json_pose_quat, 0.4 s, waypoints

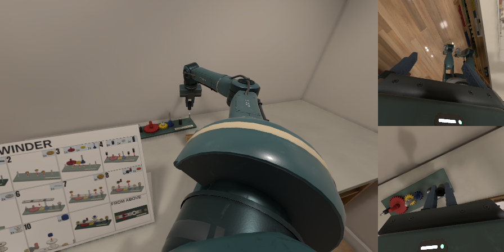R 372 -762 134, 17 -26 -95, -86 -50 -1, 19. L 306 294 338, 0 0 -100, 0 -100 0, 110. Base. Head -66 34. Camera 66 -81 493, 34 -75 -56, -91 -41 0
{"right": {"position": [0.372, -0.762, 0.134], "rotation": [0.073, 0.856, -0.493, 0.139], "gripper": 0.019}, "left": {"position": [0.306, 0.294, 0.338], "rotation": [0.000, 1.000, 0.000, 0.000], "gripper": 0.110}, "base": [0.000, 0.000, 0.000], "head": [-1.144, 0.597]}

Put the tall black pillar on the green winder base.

{"right": {"position": [0.373, -0.764, 0.128], "rotation": [0.076, 0.855, -0.493, 0.142], "gripper": 0.009}}
